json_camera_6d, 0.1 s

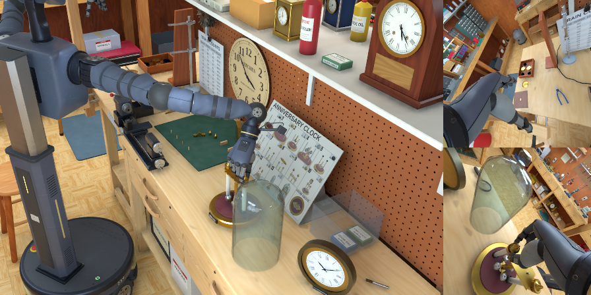R 76 105 1566, 0 84 54, -46 48 -75, 13, tips 15 26 125, 15 64 125, 6 45 63, -10 43 56, -22 42 51. L -584 -637 2201, 0 84 54, -48 47 -74, 96, tips 15 12 123, 21 -106 124, 4 -106 125, -13 -107 122, -28 -104 102. Base. Camera 1111, 0 -84 -54
{"right": {"position": [0.076, 0.105, 1.566], "rotation": [0.886, 0.254, -0.388, -0.464, 0.478, -0.746], "gripper": 0.013, "thumb": [0.015, 0.026, 0.125], "index": [0.015, 0.064, 0.125], "middle": [0.006, 0.045, 0.063], "ring": [-0.010, 0.043, 0.056], "little": [-0.022, 0.042, 0.051]}, "left": {"position": [-0.584, -0.637, 2.201], "rotation": [0.879, 0.260, -0.399, -0.476, 0.473, -0.742], "gripper": 0.096, "thumb": [0.015, 0.012, 0.123], "index": [0.021, -0.106, 0.124], "middle": [0.004, -0.106, 0.125], "ring": [-0.013, -0.107, 0.122], "little": [-0.028, -0.104, 0.102]}, "base": [0.000, 0.000, 0.000]}

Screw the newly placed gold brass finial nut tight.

{"right": {"position": [0.076, 0.104, 1.565], "rotation": [0.887, 0.253, -0.387, -0.462, 0.479, -0.746], "gripper": 0.017, "thumb": [0.015, 0.024, 0.124], "index": [0.015, 0.067, 0.125], "middle": [0.006, 0.045, 0.062], "ring": [-0.010, 0.043, 0.056], "little": [-0.021, 0.042, 0.051]}, "left": {"position": [-0.584, -0.637, 2.200], "rotation": [0.879, 0.260, -0.399, -0.476, 0.473, -0.741], "gripper": 0.096, "thumb": [0.015, 0.012, 0.123], "index": [0.021, -0.106, 0.124], "middle": [0.004, -0.106, 0.125], "ring": [-0.013, -0.107, 0.122], "little": [-0.028, -0.104, 0.102]}, "base": [0.000, 0.000, 0.000]}
